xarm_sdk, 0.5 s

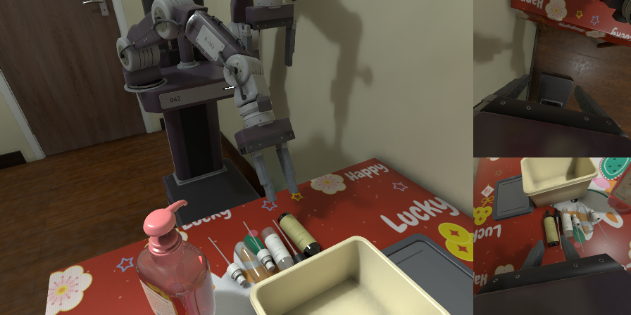R 692 -28 757, 60 1 -80, 2 -100 0, 41. L 391 112 923, 0 0 -100, 0 -100 0, 110. Camera 1075 -279 1147, -77 31 -55, 41 91 -6
right.set_servo_cartesian([692.1, -28.1, 757.1, 179.9, -36.9, 1.0])
right.set_gripper_position(319)
left.set_servo_cartesian([391.1, 112.2, 923.2, -180.0, 0.1, 0.0])
left.set_gripper_position(850)

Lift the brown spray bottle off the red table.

right.set_servo_cartesian([711.0, -26.0, 712.0, 180.0, -37.2, 0.5])
left.set_servo_cartesian([391.4, 112.3, 923.0, -180.0, 0.1, 0.0])
